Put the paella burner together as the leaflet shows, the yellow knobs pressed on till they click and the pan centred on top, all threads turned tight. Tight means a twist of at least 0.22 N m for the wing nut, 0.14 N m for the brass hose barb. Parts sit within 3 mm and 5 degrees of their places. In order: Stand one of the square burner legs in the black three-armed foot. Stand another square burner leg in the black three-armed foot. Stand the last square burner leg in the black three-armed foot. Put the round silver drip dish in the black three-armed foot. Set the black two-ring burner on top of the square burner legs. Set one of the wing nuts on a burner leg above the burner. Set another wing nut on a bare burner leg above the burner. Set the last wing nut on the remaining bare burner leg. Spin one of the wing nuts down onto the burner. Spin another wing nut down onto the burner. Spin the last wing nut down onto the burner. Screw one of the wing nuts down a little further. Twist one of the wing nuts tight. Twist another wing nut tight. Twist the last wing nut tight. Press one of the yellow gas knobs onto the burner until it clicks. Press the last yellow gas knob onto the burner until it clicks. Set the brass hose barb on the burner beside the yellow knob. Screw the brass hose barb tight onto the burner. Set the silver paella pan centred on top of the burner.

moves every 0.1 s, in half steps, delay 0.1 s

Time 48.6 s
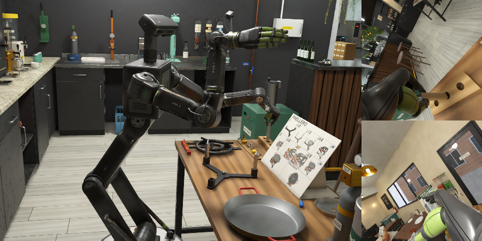C516 R588518582599513507511466407096t515488623i521606624m504606625r487607622l472604602e529596584 L638648750498593536401504485006t515473624i517448625m507455563r490458557l478458551e543618752

L442472421500536497500
L426488402500544497500
L423492397501548496500
L421496395503548497500
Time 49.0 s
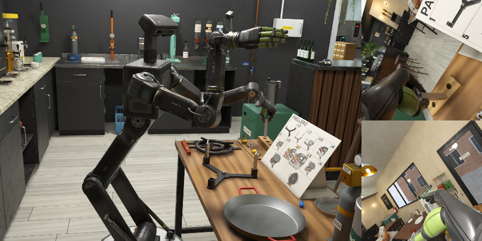C516 R588518582599513507511466407096t515488623i521606624m504606625r487607622l472604602e529596584 L626641733511593535401506513006t515473624i517448625m507455563r490458556l478458551e535626757

L424496398501548498500
L423496394498548499500e482516503
L424496395498548499500
L424496398500548500500
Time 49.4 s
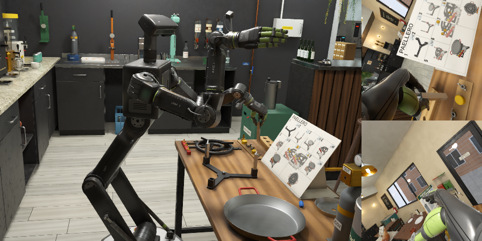C516 R588518582599513507511466407096t515488623i521606624m504606625r487607622l472604602e529596584 L612640713523592531410508543006t515473624i517448625m507455563r490458556l478458551e531629758

L424496395500548500500
L426494396500548500500
L424496395500550500500
L423496397500548500500
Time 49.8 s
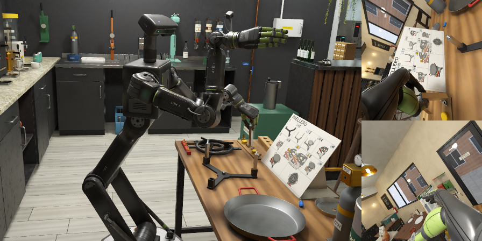C516 R588518582599513507511466407096t515488623i521606624m504606625r487607622l472604602e529596584 L597640691533592521430508571006t515473624i517448625m507455563r490458556l478458551e530632755

L424494398500548500500
L426494399500548500500
L427494398500548500500
L426494399502548501500
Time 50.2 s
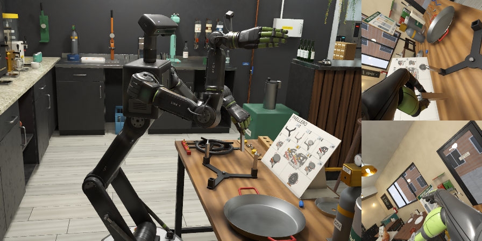C516 R588518581599513507511466407096t515488623i521606624m504606625r487607622l472604602e529596584 L581639668539592509460508591006t515473624i517448625m507455563r490458556l478458551e532633747

L426494399502548501500
L427494400502548501500
L427494400502548501500
L427494400502546501500
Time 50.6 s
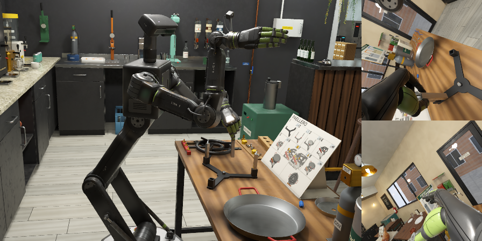C516 R588519581599513507511466407096t515488623i521606624m504606625r487607622l472604602e529596584 L566638645540592497495506600006t515473624i517448625m507455563r490458556l478458551e535633735

L427494400503546503500
L429494402503548503500
L431496406500546503500e510472424
L443508422500538503500e516464448
